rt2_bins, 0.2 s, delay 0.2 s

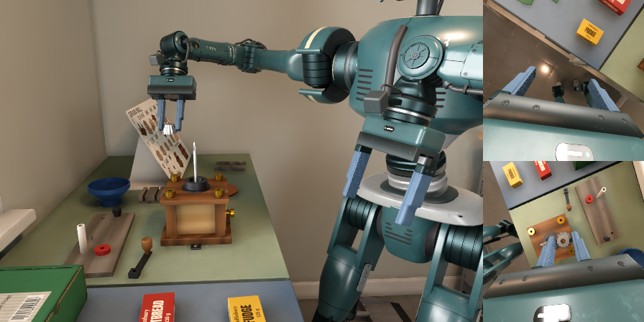R 362 -440 274, 33 30 -89, 68 -73 1, 32. L 351 93 232, 30 -11 -95, -34 -94 0, 102. Base. Camera 845 333 444, -66 -70 -28, -73 68 0

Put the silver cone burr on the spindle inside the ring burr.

0 121 136 123 128 128 133 207 128 128 128 128 128 128 19 128 128 128
